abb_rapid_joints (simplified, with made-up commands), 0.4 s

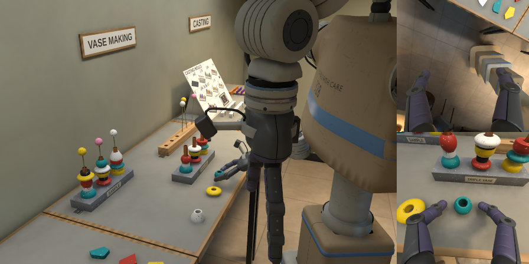R joints -35 4 -6 110 26 -21 98, 303 -364 21, 76 -30 -57, -37 -93 0, 61, tips 0 -40 146, 0 38 146. L joints -16 147 18 118 -51 41 -118, 324 368 371, 0 0 -100, 0 -100 0, 126, tips 0 75 146, 0 -74 147. Torso joints 613. Base. Camera 418 744 640, -3 -93 -38, -100 3 -1
T_ROB_R: MoveAbsJ [-35.0,3.6,-6.3,110.1,25.6,-21.0,97.5], v10, fine, tool0;
T_ROB_R: g_MoveTo 61.4;
T_ROB_R: Set_thumb [0.0,-39.6,146.0];
T_ROB_R: Set_index [0.0,38.4,146.2];
T_ROB_L: MoveAbsJ [-16.5,146.6,18.2,118.5,-51.1,40.7,-118.2], v10, fine, tool0;
T_ROB_L: g_MoveTo 126.1;
T_ROB_L: Set_thumb [0.0,74.6,146.0];
T_ROB_L: Set_index [0.0,-74.1,146.5];
Set_torso [613.2];
Set_base [0.0,0.0,0.0];

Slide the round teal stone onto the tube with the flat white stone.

T_ROB_R: MoveAbsJ [-34.7,3.5,-6.3,109.1,25.4,-20.4,97.9], v20, fine, tool0;
T_ROB_R: g_MoveTo 58.4;
T_ROB_R: Set_thumb [0.0,-33.7,146.0];
T_ROB_R: Set_index [0.0,32.6,146.2];
Set_base [0.0,0.2,0.0];
